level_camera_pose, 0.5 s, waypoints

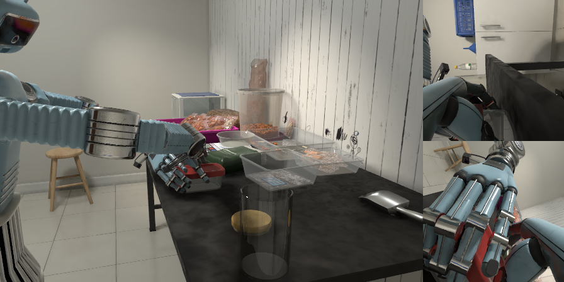R -38 347 1051, 45 87 22, -28 -10 96, 102, tips 16 30 128, 25 148 127, 7 149 127, -11 142 122, -27 142 106. L -100 380 1043, 78 62 8, -14 5 99, 70, tips 19 -49 131, 26 -133 131, 6 -137 131, -12 -156 122, -36 -168 90. Camera 406, 0 23 97, 100 1 0
R490587513545587522472490596102t500500500i500500500m500500500r500500500l500500500 L475595511578562508486505599070t500500500i500500500m500500500r500500500l500500500

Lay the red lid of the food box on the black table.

R490586513540589520474490596087t501519501i499482503m500488501r500498501l500499500 L475595511578562508486505599055t501490500i499505501m500511500
